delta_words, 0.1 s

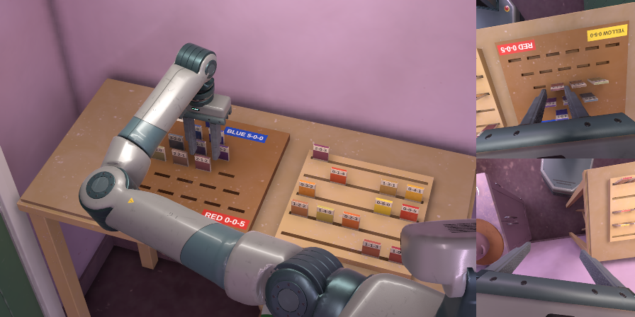R 643 1075 992, 0 100 0, -81 0 59, 128. L -120 1219 1191, 0 100 0, -94 0 34, 46. Base. Camera 1316, -2 72 69, 100 3 0

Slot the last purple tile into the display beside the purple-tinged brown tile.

R right 0 tipaway 0 L right 46 up 18 away 4 tipaway 0 B500500500
